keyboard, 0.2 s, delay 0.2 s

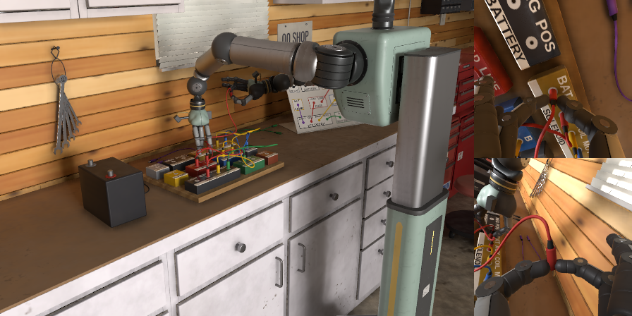R -38 420 1973, -95 17 -25, -30 -56 77, 5, tips 0 -13 128, 23 78 145, 0 10 129, -23 89 140. L -161 569 1771, -2 100 0, -36 -1 93, 8, tips 0 14 144, 23 -84 143, 0 -12 146, -23 -77 145. Base. Camera 658, -1 33 94, 100 2 0

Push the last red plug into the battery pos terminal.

R> x5 L> a7 r9 s3 z8 thumb 0 6 0 index 0 -4 -2 middle 0 -6 1 ring 0 -5 -3
